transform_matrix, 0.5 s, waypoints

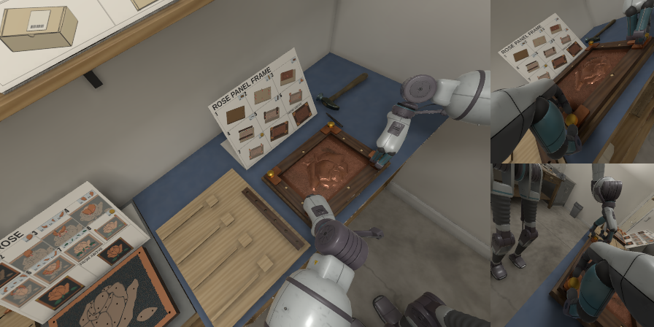R 527 -216 845, 0 6 -100, -32 95 6, 14, tips 24 34 134, 26 82 135, 9 54 93. L 487 111 846, 4 -3 -100, -96 26 -5, 15, tips 24 -33 133, 26 -83 135, 9 -55 92. Base. Camera 341 328 1607, 52 -16 -84, -52 -84 -16
right matrix: -0.948 -0.319 -0.003 0.527 -0.318 0.946 0.062 -0.216 -0.017 0.060 -0.998 0.845; gripper: 0.014; thumb: 0.024 0.034 0.134; index: 0.026 0.082 0.135; middle: 0.009 0.054 0.093
left matrix: -0.260 -0.965 0.041 0.487 -0.966 0.259 -0.028 0.111 0.016 -0.046 -0.999 0.846; gripper: 0.015; thumb: 0.024 -0.033 0.133; index: 0.026 -0.083 0.135; middle: 0.009 -0.055 0.092
base: 0.000 0.000 0.000

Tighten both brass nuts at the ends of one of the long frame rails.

right matrix: -0.905 -0.424 -0.024 0.528 -0.425 0.904 0.055 -0.214 -0.001 0.060 -0.998 0.846; gripper: 0.010; thumb: 0.024 0.037 0.133; index: 0.026 0.079 0.135
left matrix: -0.151 -0.987 0.057 0.487 -0.989 0.151 -0.008 0.110 0.000 -0.057 -0.998 0.846; gripper: 0.011; thumb: 0.024 -0.034 0.133; index: 0.026 -0.078 0.135
